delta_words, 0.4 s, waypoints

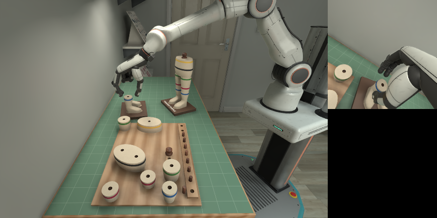R -173 346 763, -5 100 2, -100 -5 4, 56, tips 21 28 176, 34 105 178, 9 106 178, -14 58 90, -31 56 81. Base. Camera 492, 0 50 87, 100 -1 0

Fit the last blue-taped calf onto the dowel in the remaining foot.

R right 55 down 2 near 133 tipaway 0 open 1t500500500i500500500m500500500r499499504l500499504 B500500500
